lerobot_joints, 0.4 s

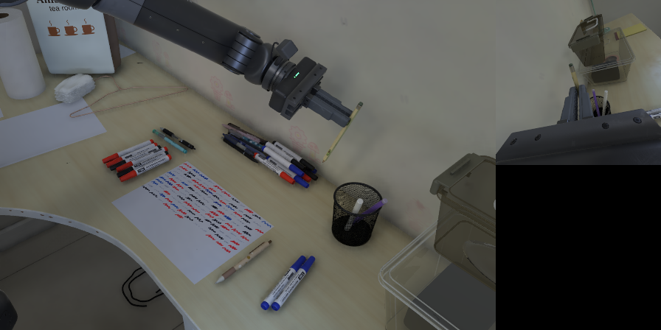R joints 32 43 -23 86 -74 52 -49, 395 -667 1013, -43 -85 -32, -85 50 -18, 6. Camera -282 -557 1457, 77 7 -64, 8 -100 0
{"j1.pos": 32.2, "j2.pos": 43.1, "j3.pos": -23.0, "j4.pos": 85.5, "j5.pos": -73.7, "j6.pos": 52.1, "j7.pos": -49.4, "grip.pos": 5}

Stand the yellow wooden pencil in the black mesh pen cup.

{"j1.pos": 36.7, "j2.pos": 45.0, "j3.pos": -25.9, "j4.pos": 84.5, "j5.pos": -77.2, "j6.pos": 46.3, "j7.pos": -47.7, "grip.pos": 0}
